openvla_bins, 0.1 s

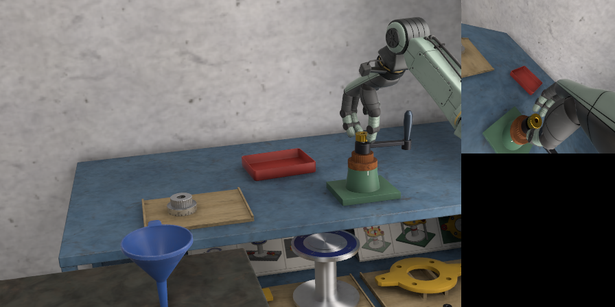R 303 -51 1454, 6 95 32, -43 -26 87, 39, tips 19 25 149, 31 83 150, 8 83 150, -13 48 80. Camera 584, -6 -95 -32

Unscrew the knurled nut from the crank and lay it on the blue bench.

128 128 128 128 128 128 80 129 129 128 128 128 128 128 128 128 128 128 128
